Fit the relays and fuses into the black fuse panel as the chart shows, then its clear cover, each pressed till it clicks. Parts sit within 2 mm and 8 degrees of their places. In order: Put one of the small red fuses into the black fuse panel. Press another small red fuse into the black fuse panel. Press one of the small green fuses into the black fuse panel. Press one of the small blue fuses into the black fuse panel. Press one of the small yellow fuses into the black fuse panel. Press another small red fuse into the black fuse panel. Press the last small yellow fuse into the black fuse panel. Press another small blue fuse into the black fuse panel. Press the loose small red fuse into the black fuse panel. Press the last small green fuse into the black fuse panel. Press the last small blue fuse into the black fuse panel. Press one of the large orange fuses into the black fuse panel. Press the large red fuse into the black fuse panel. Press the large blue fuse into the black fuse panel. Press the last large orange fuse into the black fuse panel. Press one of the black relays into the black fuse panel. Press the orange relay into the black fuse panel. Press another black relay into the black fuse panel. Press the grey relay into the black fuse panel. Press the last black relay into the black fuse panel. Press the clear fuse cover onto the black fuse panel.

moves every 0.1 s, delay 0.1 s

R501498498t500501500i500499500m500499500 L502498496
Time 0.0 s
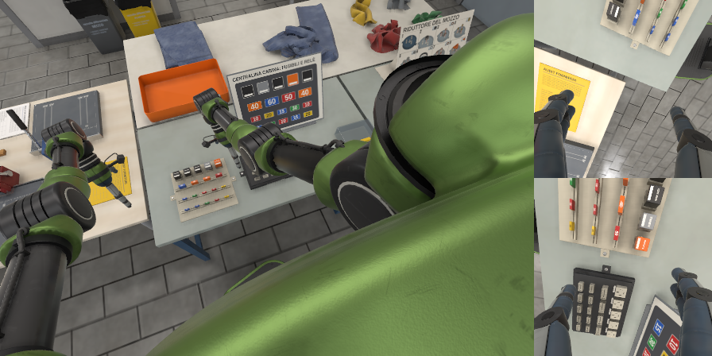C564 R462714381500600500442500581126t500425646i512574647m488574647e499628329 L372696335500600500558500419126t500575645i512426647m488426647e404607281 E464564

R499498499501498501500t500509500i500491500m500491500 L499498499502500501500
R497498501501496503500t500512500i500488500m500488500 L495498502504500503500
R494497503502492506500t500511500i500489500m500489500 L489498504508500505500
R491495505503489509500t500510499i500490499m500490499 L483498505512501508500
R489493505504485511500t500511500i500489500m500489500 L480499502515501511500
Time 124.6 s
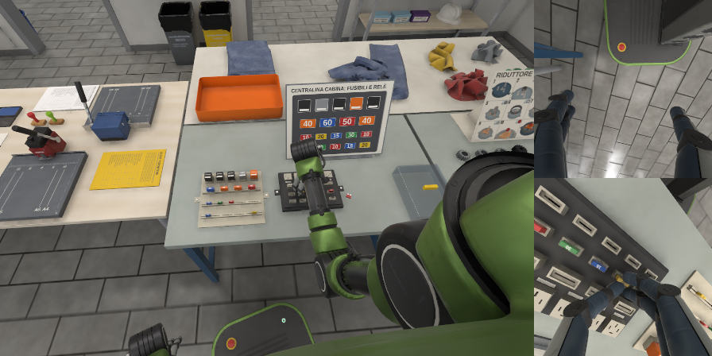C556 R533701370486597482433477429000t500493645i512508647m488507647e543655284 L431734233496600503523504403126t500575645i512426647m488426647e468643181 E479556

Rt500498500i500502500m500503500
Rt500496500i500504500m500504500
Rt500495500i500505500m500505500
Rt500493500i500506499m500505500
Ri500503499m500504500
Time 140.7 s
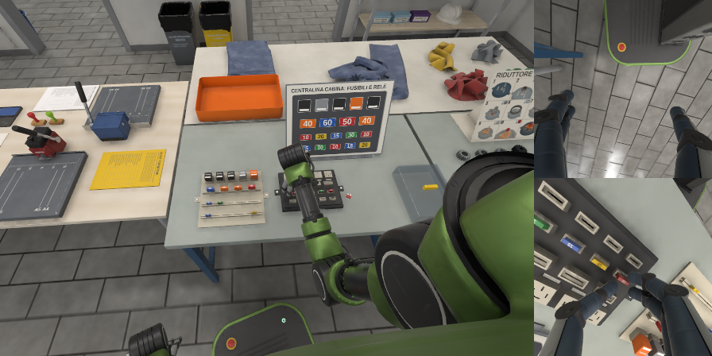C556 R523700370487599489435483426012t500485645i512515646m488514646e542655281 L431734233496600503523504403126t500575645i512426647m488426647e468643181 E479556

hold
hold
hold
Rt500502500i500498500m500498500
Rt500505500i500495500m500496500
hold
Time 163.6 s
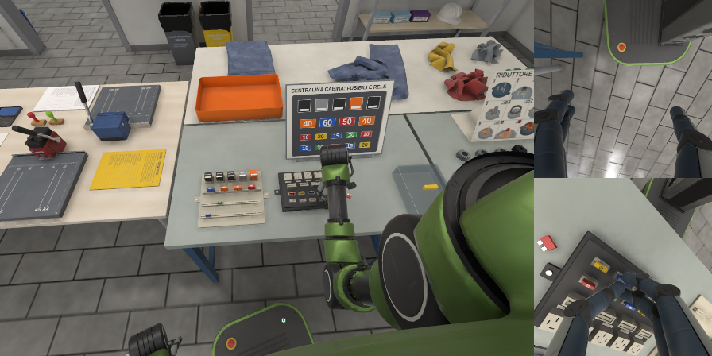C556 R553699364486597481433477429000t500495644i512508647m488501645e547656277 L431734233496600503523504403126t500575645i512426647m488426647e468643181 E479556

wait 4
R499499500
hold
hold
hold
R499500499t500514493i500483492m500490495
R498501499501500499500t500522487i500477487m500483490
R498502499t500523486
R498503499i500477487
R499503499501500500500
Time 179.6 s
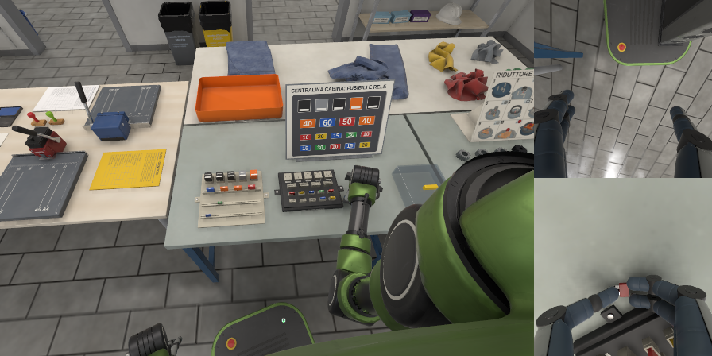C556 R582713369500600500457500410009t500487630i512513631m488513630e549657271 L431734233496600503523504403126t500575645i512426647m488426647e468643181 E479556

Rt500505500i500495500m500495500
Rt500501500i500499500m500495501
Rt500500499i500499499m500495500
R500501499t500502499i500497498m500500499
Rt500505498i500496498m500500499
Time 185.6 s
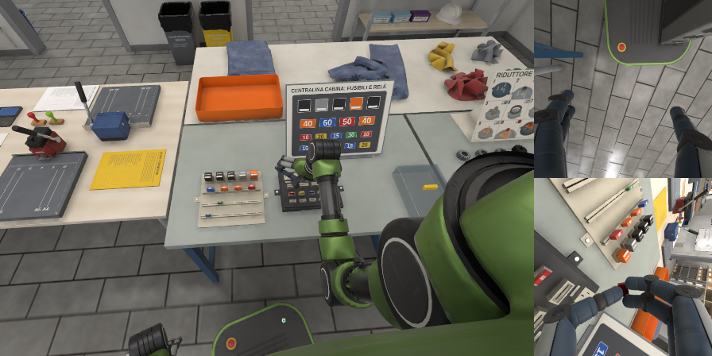C556 R513684380433562540443422526000t500491630i512511632m488506630e545656279 L431734233496600503523504403126t500575645i512426647m488426647e468643181 E479556

R486501500489521505500
R487501500489522505500
R487502500489522504500
R489502500490522504500
R489503500490522503500
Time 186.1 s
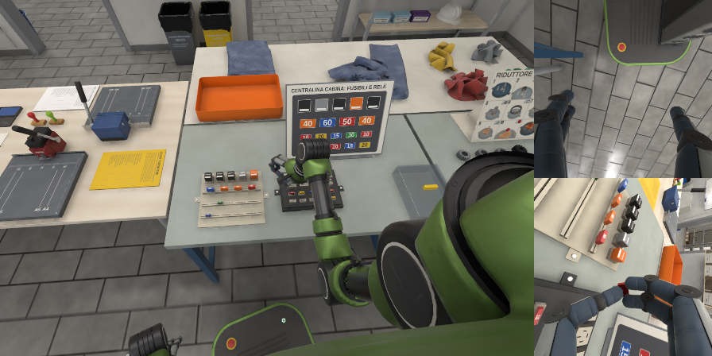C556 R507685381444565550464425556000t500491630i512511632m488506630e544656280 L431734233496600503523504403126t500575645i512426647m488426647e468643181 E479556

R490503500490522503500
R490503499490522503500
R491503499491523503500
R491503498491523503500
R491503498492523502500
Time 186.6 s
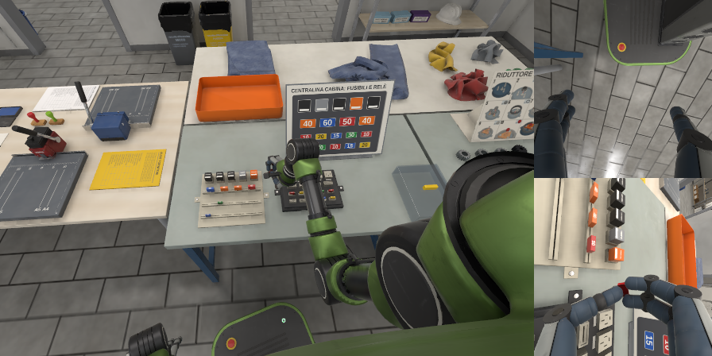C556 R503687382458571557488433574000t500491630i512511632m488506630e543655281 L431734233496600503523504403126t500575645i512426647m488426647e468643181 E479556

R491503497492523502500
R491503496492523502500
R490503496492523503500
R491502495492522503500
R493501496495515502500
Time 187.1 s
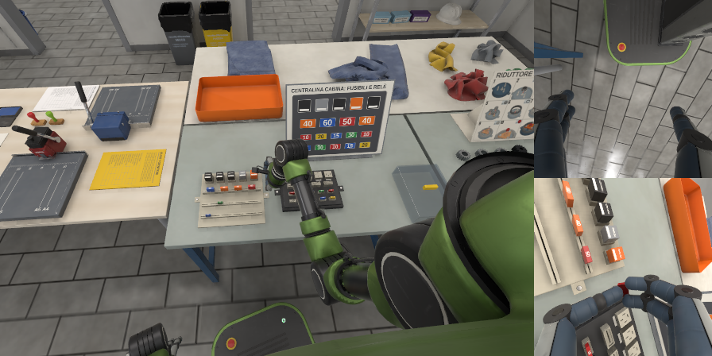C556 R500688381475577559516443580000t500491630i512511632m488506630e541655281 L431734233496600503523504403126t500575645i512426647m488426647e468643181 E479556

R497500497497508501500
hold
hold
hold
R497500498498508501500
R493501496496515502500
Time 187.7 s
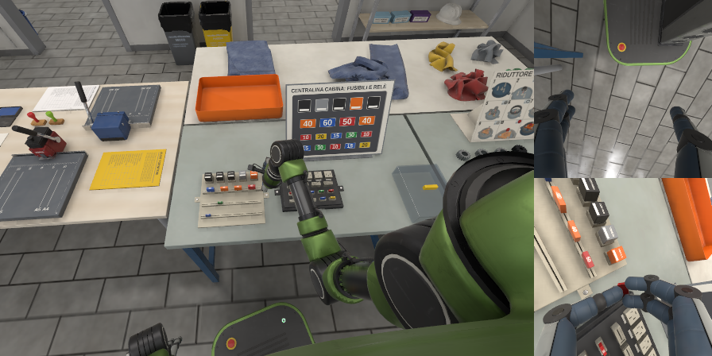C556 R499689380480579559524446580000t500491630i512511632m488506630e540655282 L431734233496600503523504403126t500575645i512426647m488426647e468643181 E479556

R489502494494521503500
R488502492493523504500
R487501492493523505500
R486500494494523506500
R484499496495523508500
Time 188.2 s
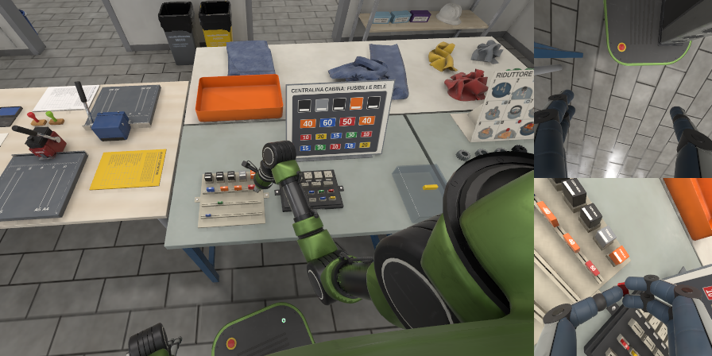C556 R495690378493582556547453575000t500491630i512511632m488506630e539655282 L431734233496600503523504403126t500575645i512426647m488426647e468643181 E479556

R483498497496523509500
R482498496496522509500
R481498494495522509500
R480499492494521509500
R479499490493521510500
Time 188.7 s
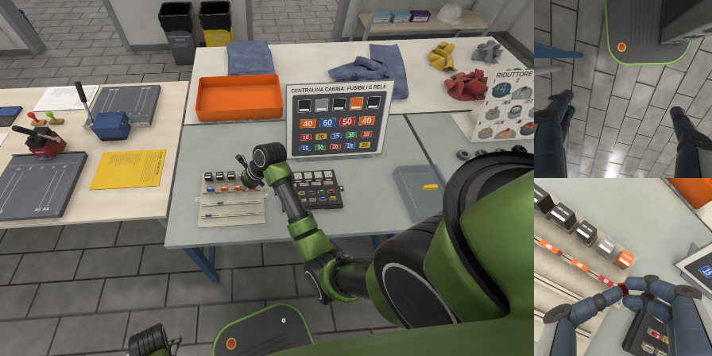C556 R488689377501586551574465558000t500491630i512511632m488506630e537655282 L431734233496600503523504403126t500575645i512426647m488426647e468643181 E479556

R479500488492521510500
R478500485491521510500
R478500482489520509500
R478501478487519509500
R479502474485517508500
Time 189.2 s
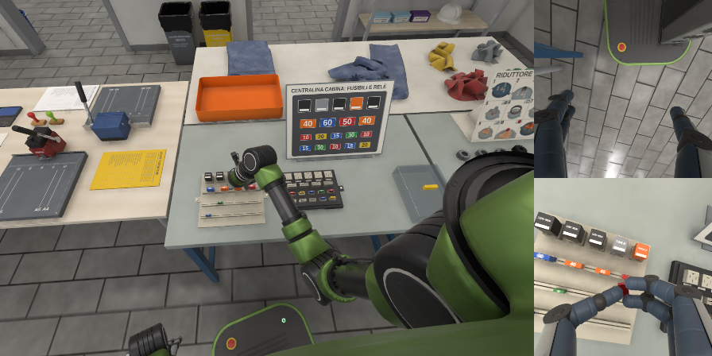C556 R480690371503592540592482535000t500491630i512511632m488506630e536655282 L431734233496600503523504403126t500575645i512426647m488426647e468643181 E479556

R480502471484517506500
R481502468483516505500
R482502466481515504500
R482501463480515503500
R483503464481514502500
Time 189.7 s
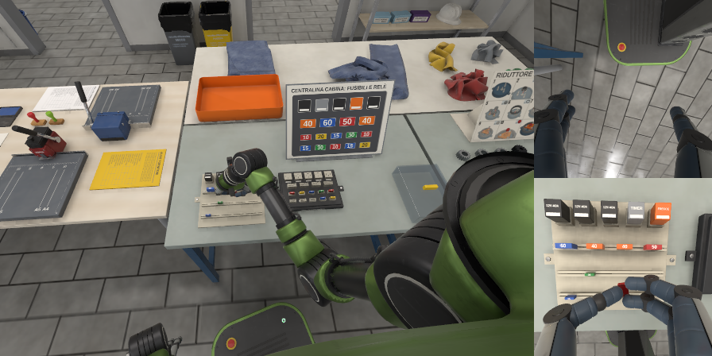C556 R471691359502598518599496515000t500491630i512511632m488506630e534654282 L431734233496600503523504403126t500575645i512426647m488426647e468643181 E479556

R487517473486510501500
R493532485492506501500
R498539494
R500535497
R501525499
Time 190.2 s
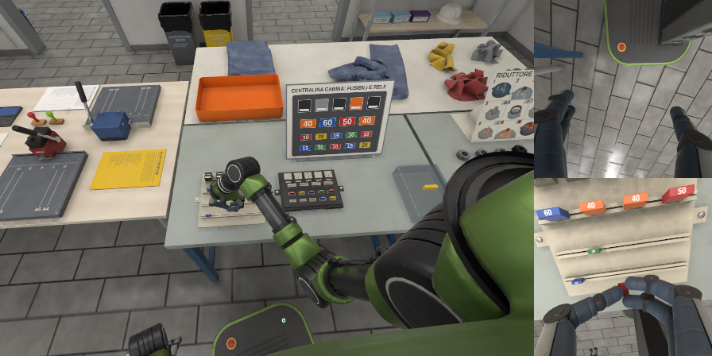C556 R466699349501600499600499501000t500491630i512511632m488506630e533655281 L431734233496600503523504403126t500575645i512426647m488426647e469643181 E479556

R501517499
R501510499
R501506499
R501503499
hold
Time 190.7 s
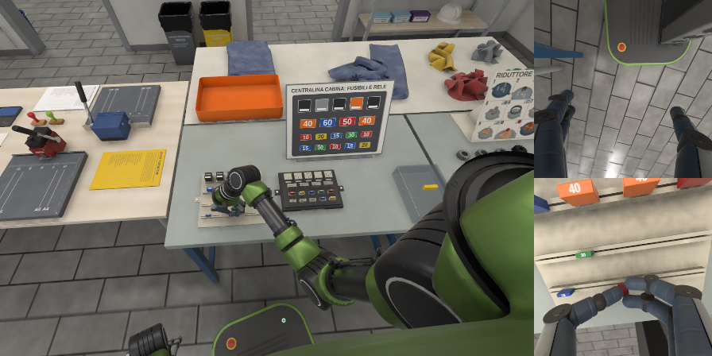C556 R466707349501600499600499501000t500491630i512511632m488506630e534655280 L431734233496600503523504403126t500575645i512426647m488426647e469643181 E479556

hold
hold
R501501501500499499500
R501503502
R501505502499499499500
R501505501
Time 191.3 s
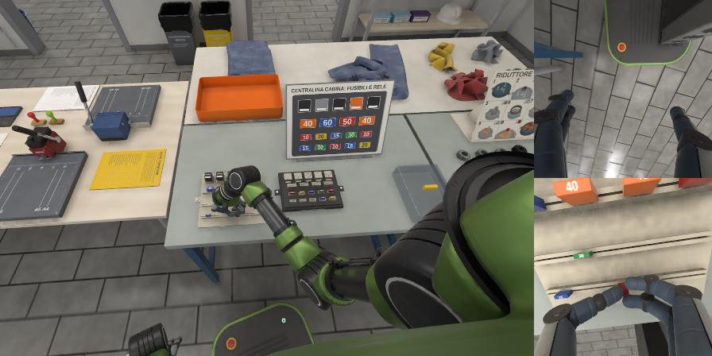C556 R466708349501600499600499502000t500491630i512511632m488506630e534655280 L431734233496600503523504403126t500575645i512426647m488426647e468643181 E479556

R501503500
R501502499
R501502499
hold
hold
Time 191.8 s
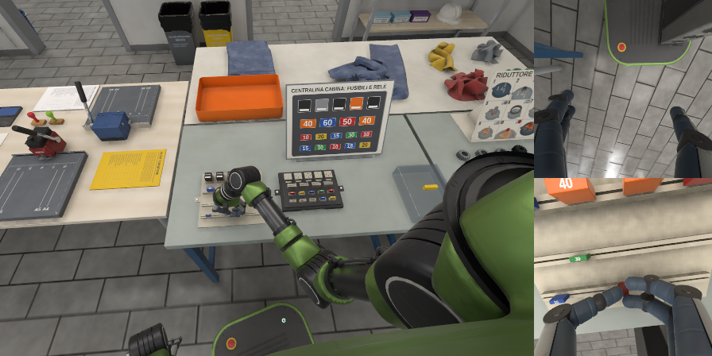C556 R467709350502600498600498502000t500491630i512511632m488506630e533655281 L431734233496600503523504403126t500575645i512426647m488426647e468643181 E479556

Rt500503499i500495498
Rt500501499i500498499
Rt500499500i500501500m500501500
Rt500497500i500502500m500503500
Rt500496500i500504500m500504500
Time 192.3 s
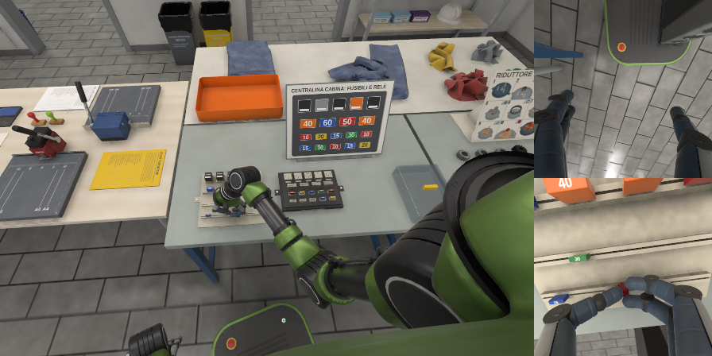C556 R467710350502600498600498502000t500491630i512511632m488506630e533655281 L431734233496600503523504403126t500575645i512426647m488426647e468643181 E479556

Rt500495501i500505500m500505500
Rt500486500i500511499m500513501
Rt500484500i500509499m500513501
Rt500486499i500506499m500512501
Rt500496500m500506501
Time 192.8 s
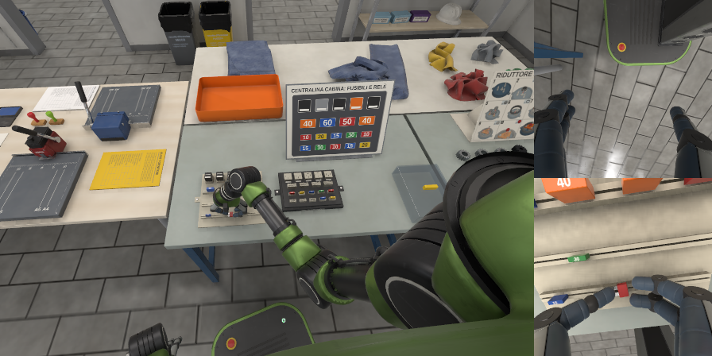C556 R467710350502600498600498502023t500479630i512521631m488517630e533655281 L431734233496600503523504403126t500575645i512426647m488426647e468643181 E479556

Rt500502500m500502500
hold
hold
hold
R500497500
R500495500
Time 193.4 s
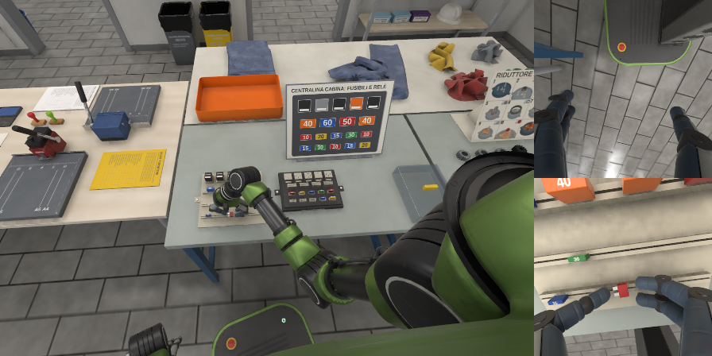C556 R467710350502600498600498502030t500476629i512523631m488523630e534655281 L431734233496600503523504403126t500575645i512426647m488426647e468643181 E479556

R500491499
R501487499
R501483499
R501479499
R500477499
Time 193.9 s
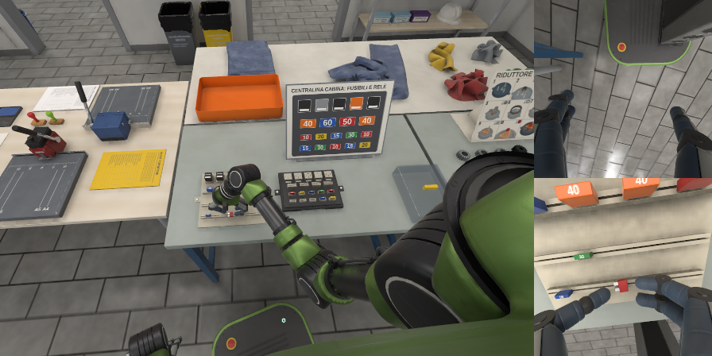C556 R467706350502600498600498503030t500476629i512523631m488523630e533655281 L431734233496600503523504403126t500575645i512426647m488426647e469643181 E479556

R500477499
R500484499
hold
hold
hold
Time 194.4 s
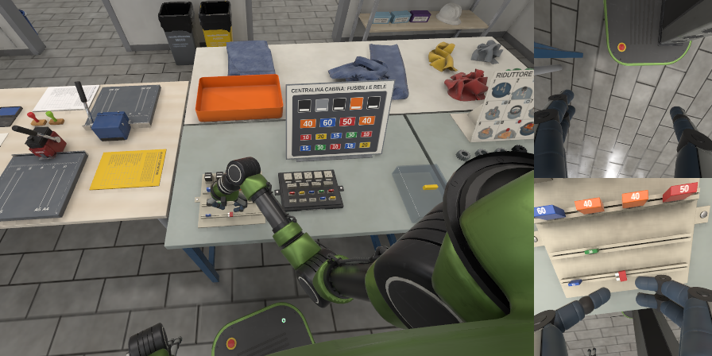C556 R467699350502600498600498502030t500476629i512523631m488523630e533654282 L431734233496600503523504403126t500575645i512426647m488426647e468643181 E479556

R501499500
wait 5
Rt500498502i500502502m500502502
Rt500487512i500512511m500512511
Rt500468517i500531517m500531517
Rt500457514i500539514m500539514
